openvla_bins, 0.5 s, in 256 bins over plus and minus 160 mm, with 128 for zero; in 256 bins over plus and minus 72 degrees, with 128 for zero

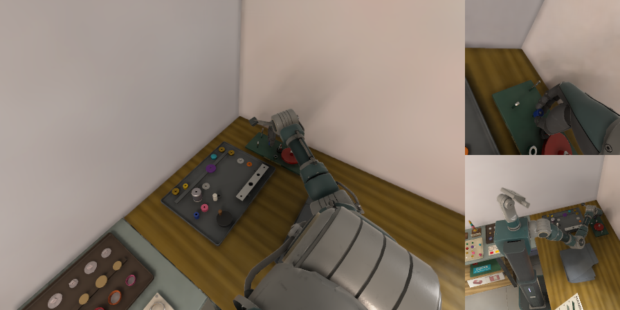R 168 -60 899, -1 66 75, 13 -75 65, 10, tips 14 32 125, 24 58 125, 6 57 125, -10 42 58, -21 41 52. Base. Head -46 48. Camera 683, 0 -67 -75

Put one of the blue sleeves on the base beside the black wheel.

128 135 136 128 128 128 0 127 125 129 128 130 129 128 129 128 128 128 129 128 128 129 128 128 128 128 128
